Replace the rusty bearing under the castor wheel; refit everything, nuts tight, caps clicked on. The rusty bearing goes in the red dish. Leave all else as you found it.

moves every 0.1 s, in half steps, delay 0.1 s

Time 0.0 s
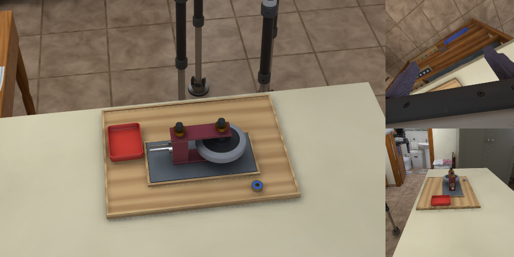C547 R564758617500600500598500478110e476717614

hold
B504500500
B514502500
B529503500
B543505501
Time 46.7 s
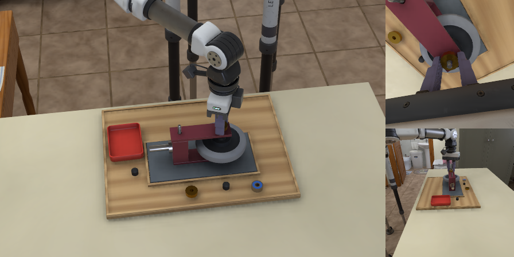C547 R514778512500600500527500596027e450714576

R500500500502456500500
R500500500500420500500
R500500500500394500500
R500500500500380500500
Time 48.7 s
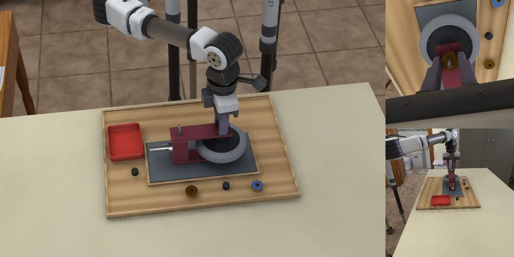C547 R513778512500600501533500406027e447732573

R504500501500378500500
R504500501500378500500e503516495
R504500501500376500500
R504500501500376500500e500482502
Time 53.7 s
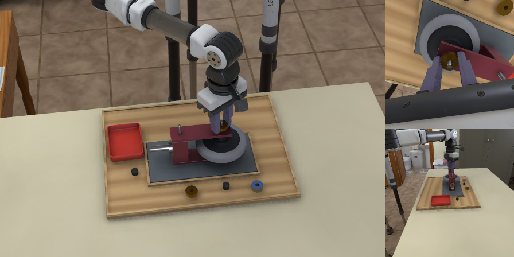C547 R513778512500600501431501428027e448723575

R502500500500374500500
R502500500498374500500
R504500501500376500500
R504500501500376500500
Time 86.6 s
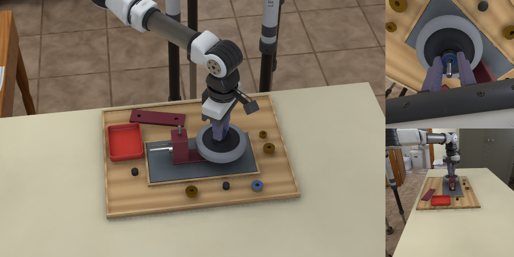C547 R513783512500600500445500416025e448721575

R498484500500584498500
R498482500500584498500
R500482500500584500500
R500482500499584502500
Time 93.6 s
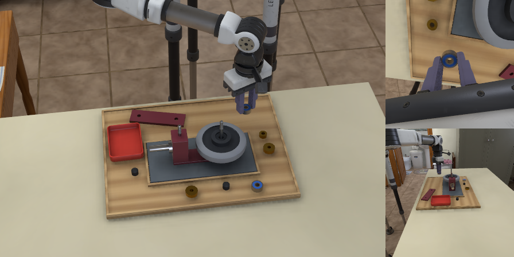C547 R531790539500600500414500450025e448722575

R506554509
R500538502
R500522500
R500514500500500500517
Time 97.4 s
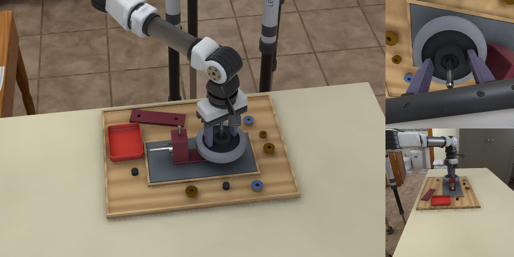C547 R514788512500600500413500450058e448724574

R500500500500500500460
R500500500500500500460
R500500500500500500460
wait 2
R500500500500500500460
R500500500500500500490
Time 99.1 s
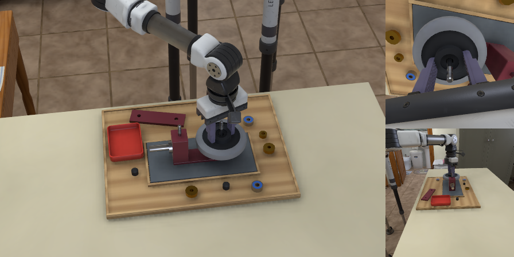C547 R514784512500600500413500450044e448723575

R500416500
R500420498
R500436500
R500450500
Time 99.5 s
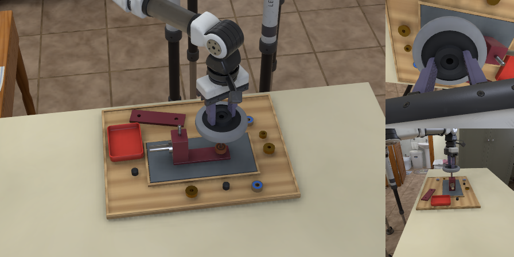C547 R513768512500600500413501450044e449715576

R500466500
R500476502
R499482515e494498508
R494486536
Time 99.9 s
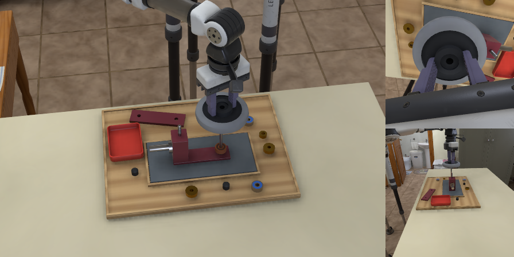C547 R514762513500600500413500450044e450712576

R491496574
R489512608
R487536626
R487560625
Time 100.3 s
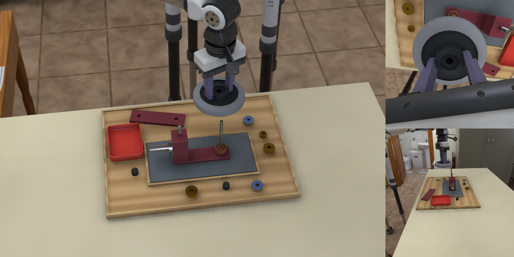C547 R512763529500600500413500450044e444711584

R488584604
R492600578
R496602550
R498594527
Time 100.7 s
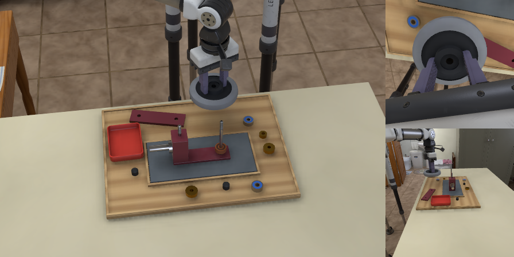C547 R510780547500600500413500450044e434717596

R498576511
R501560504
R500540502
R500526500500500498514
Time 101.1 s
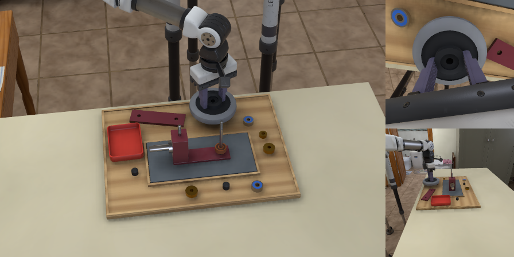C547 R509795550500600500413500450044e432724596

hold
hold
hold
hold
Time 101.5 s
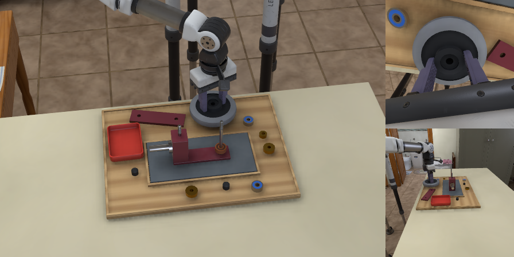C547 R509797550500600500413500450054e432725596

R500502500500500500500
hold
hold
R500484500
R501466496500502500488e497492505
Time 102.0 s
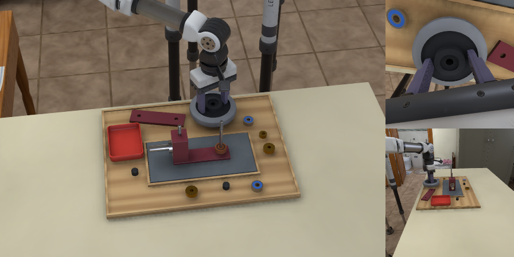C547 R509797550500600500413500450058e432725596

R504452472493516496500
R509452442484534494500
R512462403475552492500
R517474373469562491500
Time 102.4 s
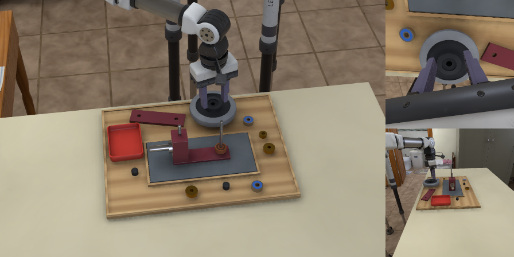C547 R510788542503600493407500464046e433723596

R517488364466568494500
R513498374465568498500
R507508408467560502500
R502512442474548502500
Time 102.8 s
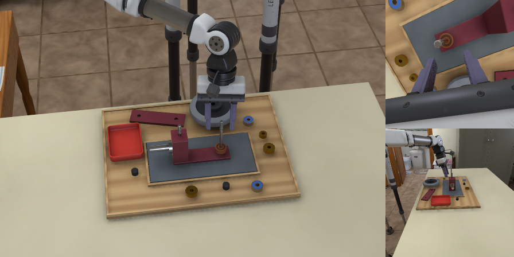C547 R513786517497595470400500509046e439720586

R500508473484528502500
hold
hold
hold
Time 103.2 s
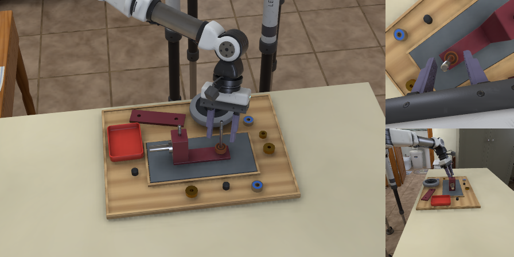C547 R513787512490592463404501526046e443719581

hold
R500518500
R500534498
R502544500
R500540500
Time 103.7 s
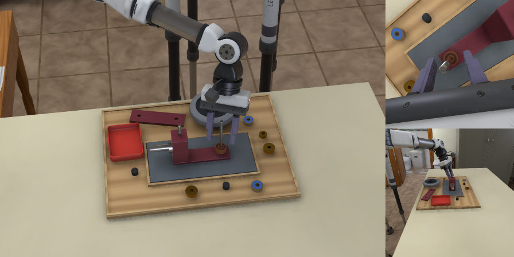C547 R513790512491592463403501526046e443721581

R500532502
R500522500
R500512500
hold
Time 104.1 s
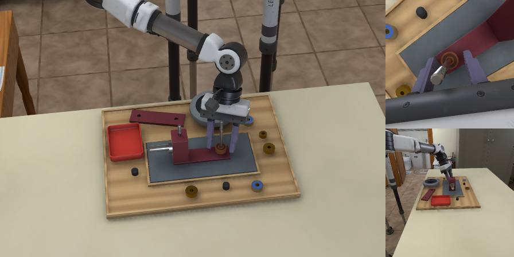C547 R513797512491592463403501526046e443724579

hold
R500500500500500500460
R500500500500500500460
R500500500500500500460
hold
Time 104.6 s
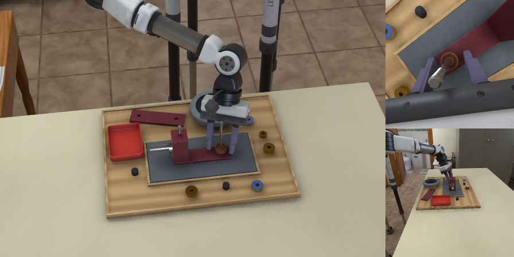C547 R513798511490592463403501526046e443725579

R500500500500500500460
R500500500500500500472
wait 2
R500494500
R500488500
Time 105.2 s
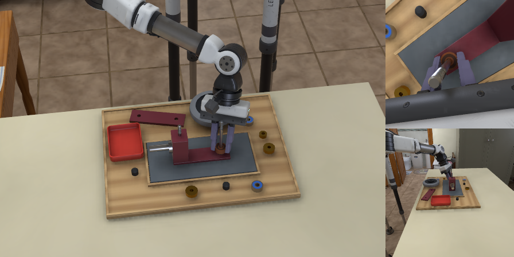C547 R513798511491592463403501526025e443725579

R500484500
R500480500
hold
hold
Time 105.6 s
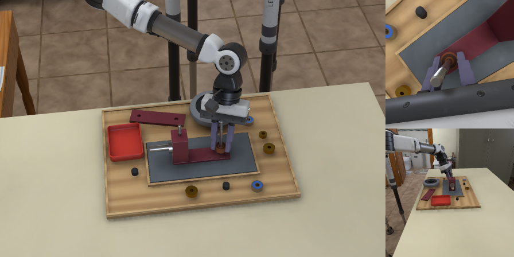C547 R513797511491593463403501526025e443724580

R500486502
hold
R500488502498500500500
R500486502
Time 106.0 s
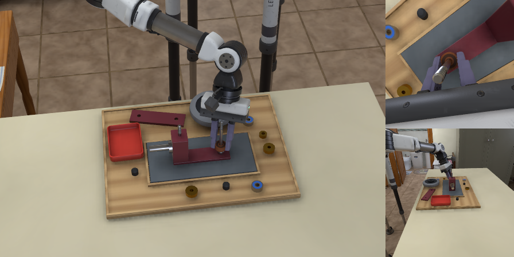C547 R513795511491592463403501526025e443723580

R500474500
R500456500
R500438500
R500426500
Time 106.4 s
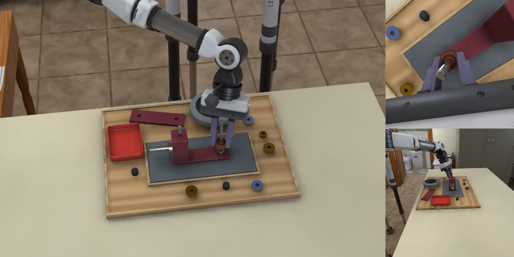C547 R513792511491592463403501526025e443722580

R500418500
R500420500
R500420500
R500434500
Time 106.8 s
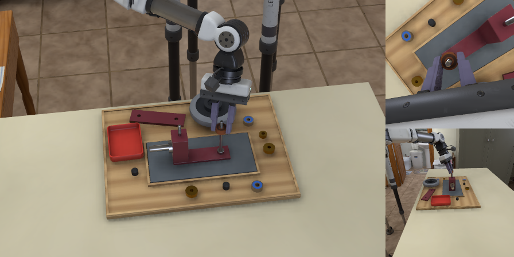C547 R513778511491593463403501526025e443715583

R500444500
R500460500
R499486502
hold
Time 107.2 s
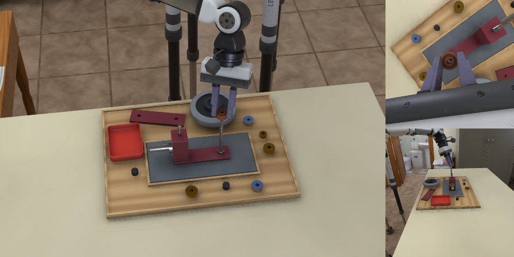C547 R513767512491592462403501526025e444710585

R500514498
R500512500
hold
hold
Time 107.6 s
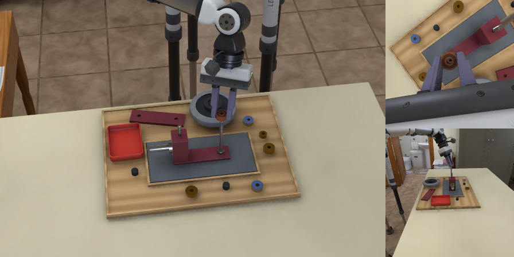C547 R513769511490592462403501526025e444711584

R500496500
R498490500500502500500
R484476502502506500500e493510504
R463468507506512499500e482524511
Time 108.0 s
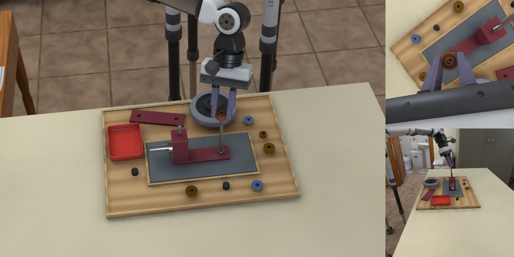C547 R513768511490592462404501526025e444710585

R427482513508518498500e467528533
R396502519510522498500e456522556
R376524524510524498500
R374536524509524496500
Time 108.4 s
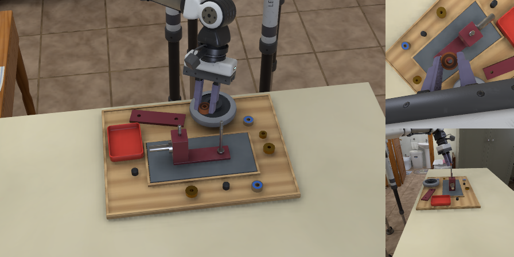C547 R500764514488594468407500537025e438715591

R376550524509524496500
R380558523509524496500
R384566524509524496500
R390572522509524496500
